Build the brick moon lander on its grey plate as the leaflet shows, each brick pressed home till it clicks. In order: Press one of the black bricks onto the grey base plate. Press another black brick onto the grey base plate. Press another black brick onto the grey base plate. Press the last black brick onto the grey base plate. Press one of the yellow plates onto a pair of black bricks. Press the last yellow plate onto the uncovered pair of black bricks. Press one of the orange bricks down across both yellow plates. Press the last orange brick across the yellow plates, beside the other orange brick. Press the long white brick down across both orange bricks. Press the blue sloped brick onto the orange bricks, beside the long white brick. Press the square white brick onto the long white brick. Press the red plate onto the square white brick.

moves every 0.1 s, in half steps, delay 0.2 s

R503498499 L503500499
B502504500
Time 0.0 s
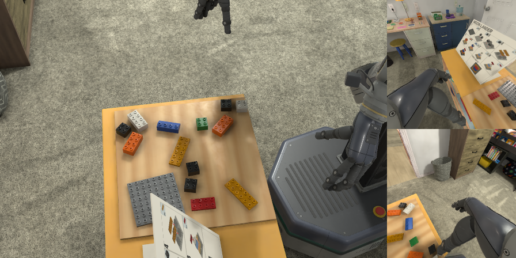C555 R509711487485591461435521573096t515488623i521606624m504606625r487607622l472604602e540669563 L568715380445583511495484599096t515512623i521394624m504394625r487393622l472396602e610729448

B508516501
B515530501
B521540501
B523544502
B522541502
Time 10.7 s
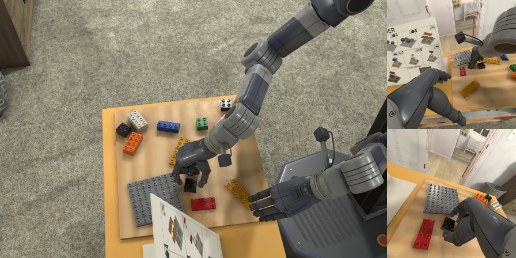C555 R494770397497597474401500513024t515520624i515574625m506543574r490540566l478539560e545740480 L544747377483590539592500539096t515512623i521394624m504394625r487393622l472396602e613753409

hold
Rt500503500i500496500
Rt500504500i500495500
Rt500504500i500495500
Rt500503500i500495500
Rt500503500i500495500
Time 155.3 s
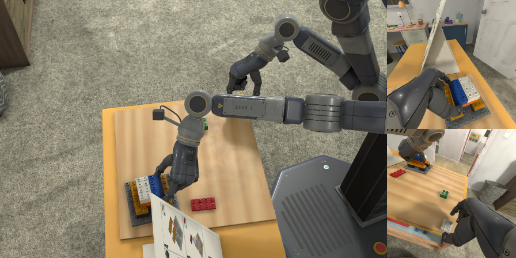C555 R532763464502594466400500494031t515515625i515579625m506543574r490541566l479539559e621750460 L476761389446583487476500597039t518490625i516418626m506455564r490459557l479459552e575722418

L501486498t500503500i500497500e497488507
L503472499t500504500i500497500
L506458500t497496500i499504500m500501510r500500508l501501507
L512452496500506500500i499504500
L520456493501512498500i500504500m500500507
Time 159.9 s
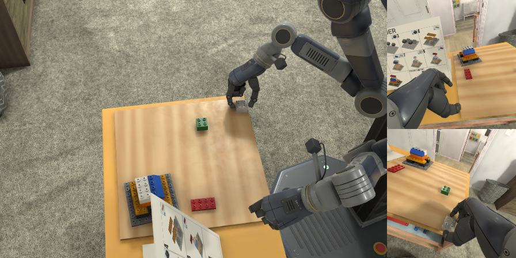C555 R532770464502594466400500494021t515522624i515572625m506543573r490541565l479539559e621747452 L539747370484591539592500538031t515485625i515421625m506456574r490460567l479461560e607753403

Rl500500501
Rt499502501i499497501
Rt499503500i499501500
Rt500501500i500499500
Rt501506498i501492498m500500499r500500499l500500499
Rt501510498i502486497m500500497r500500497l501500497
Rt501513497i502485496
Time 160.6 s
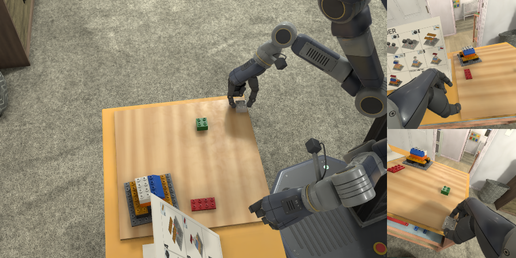C555 R532769464502594466400500494017t515525624i515570626m506543574r490541566l479539560e621747452 L539747370484591539592500538031t515485625i515421625m506456574r490460567l479461560e607753403

R502492501m500500497r500500497l501500497
R500478500t501515496i502486496m500500497r500500497l501500497
R491464490m500500497r500500497
R474458468500498500500m500500497r500500497l500500498
R454460447500496500500
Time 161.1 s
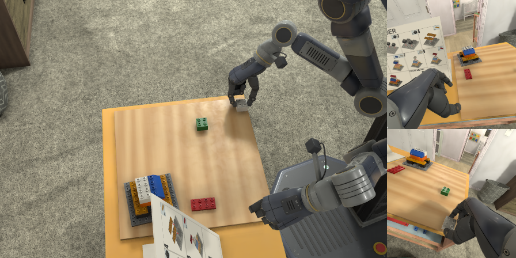C555 R531765463502594466400500494015t515526624i516567625m506543569r490540561l480539555e619749454 L539747370484591539592500538031t515485625i515421625m506456574r490460567l479461560e607753403

R439468431500496500500m500500497r500501497l500500498
R434474422498494499500
R433476419497494501500m500500497l500501498
R430478421499496502500m500501498r499501498
R429478418499496502500
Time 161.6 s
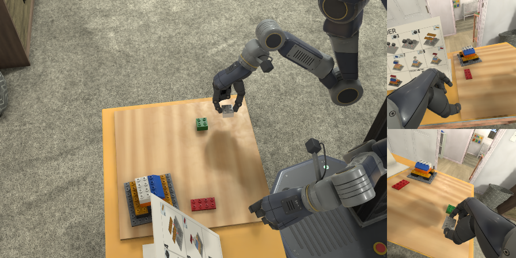C555 R517757446504594466401501489015t515526624i516567625m507543565r491541558l479539553e596759479 L539747370484591539592500538031t515485625i515421625m506456574r490460567l479461560e607753403

R431478419497494501500
R431476419498494499500m500501499r500502499l500501500e361460531
R429476418498494499500e372452507
R430474416497494501500e392450485
R432474417497496501500e409448470
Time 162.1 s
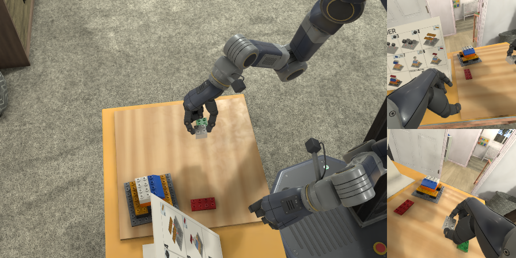C555 R497752424506594468401501484015t515526624i516567625m506545563r490543556l478541551e557751492 L539747370484591539592500538031t515485625i515421625m506456574r490460567l479461560e607753403

R431476419497496501500e419446461
R431476419497494501500
R429476418497494501500
R432482421497494501500
R441496431
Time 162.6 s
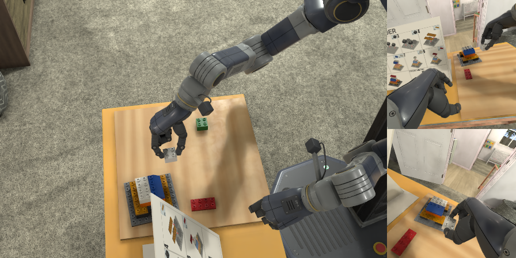C555 R475745399507594468402500479015t515526624i516567625m506545563r490543556l478541551e534735480 L539747370484591539592500538031t515485625i515421625m506456574r490460567l479461560e607753403

R454510447496498500500
R477526471
R495530491497498501500
R502518501
R501504503
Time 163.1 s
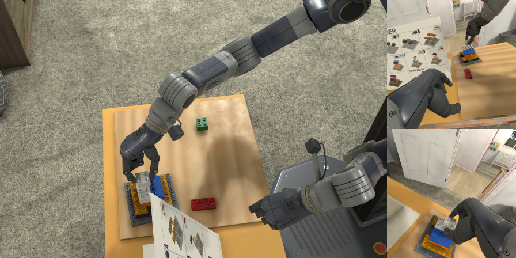C555 R465748387508594467403500476015t515526624i516567625m506545563r490543556l478541551e530729471 L539747370484591539592500538031t515485625i515421625m506456574r490460567l479461560e607753403

hold
hold
Rt502515496l500501500
hold
R501500496503502499500
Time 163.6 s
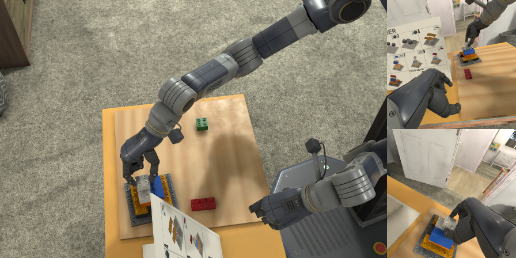C555 R465749387508594466403500476015t515526624i516567625m506545563r490543556l478541551e530729471 L539747370484591539592500538031t515485625i515421625m506456574r490460567l479461560e607753403

R500502494
R500502494
R501504498
R502504501
R502506501
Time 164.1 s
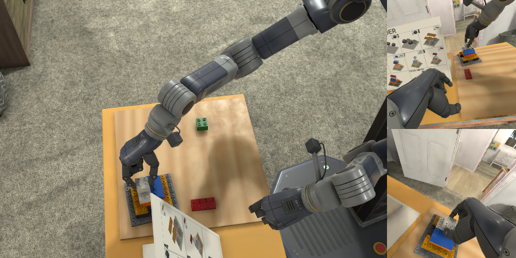C555 R465750386508594468403501477015t516526624i516567625m506545563r490543556l478542551e530729470 L539747370484591539592500538031t515485625i515421625m506456574r490460567l479461560e607753403

R502510501
R502516501e500502504
R502524501
R502534501
R502532501
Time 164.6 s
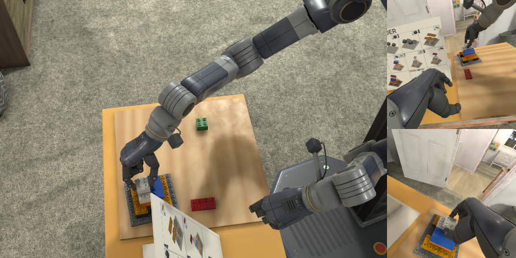C555 R465752386508594467403500476015t516526624i516567625m506545563r490543556l478542551e530729471 L539747370484591539592500538031t515485625i515421625m506456574r490460567l479461560e607753403

hold
hold
R504514501t500509498i501492498
R504504501t500502500i500499500
R504496500t500499500i500501500
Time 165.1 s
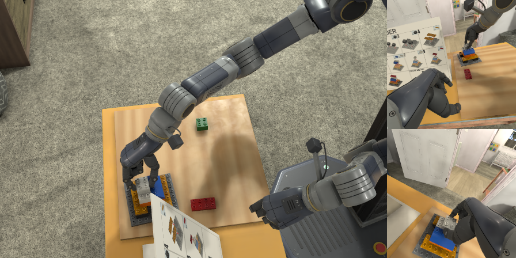C555 R465753386508594467403500476016t517525624i516567625m506545563r490543556l478542551e530729471 L539747370484591539592500538031t515485625i515421625m506456574r490460567l479461560e607753403

R504488500t500498500i500502500
R504476501t500497500i500503500
R502462501t500497500i500503500
R502452501i500503500m500500501r500499501l500500501
R503448499t499498500i499503500m500499505r500498504l501498503
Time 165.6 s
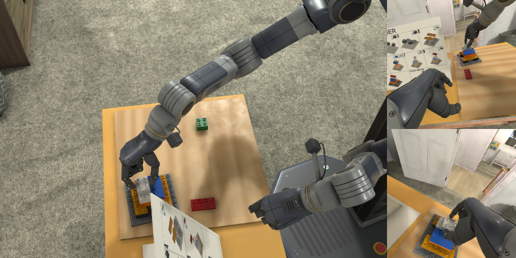C555 R465747386508594467403500477022t517521624i516571625m506545563r490543556l478542551e529728470 L539747370484591539592500538031t515485625i515421625m506456574r490460567l479461560e607753403

R502466501t499498500i499503500m500498507r500496505l501497504
R502488501m500498508r500498506l500499504
Rm500500506r500500504l500500503
Rr500501503l500500503
Rm500501502r500500502
